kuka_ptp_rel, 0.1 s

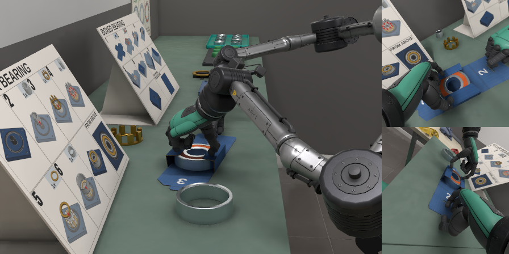R joints 81 39 -85 85 114 -55 -58, 513 -40 -1, -1 12 -99, -1 99 12, 11, tips 16 28 107, 18 64 108, 6 43 75, -10 40 66, -21 39 59. L joints 34 50 -30 121 46 -69 52, 503 148 39, -1 -35 -94, -100 0 1, 42, tips 14 -8 118, 15 -87 119, 6 -44 75, -10 -40 66, -21 -39 60. Torso joints 230. Base. Camera 161 1061 426, 34 -88 -32, -93 -36 -1

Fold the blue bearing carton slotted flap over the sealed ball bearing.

R: PTP_REL {A1 0.24, A2 0.08, A3 0.15, A4 0.21, A5 -0.01, A6 -0.22, A7 0.32}
R: GRIP(0.0)
L: GRIP(43.2)
L: SET_index({index_x 0.5, index_y 0.9, index_z 0.0})
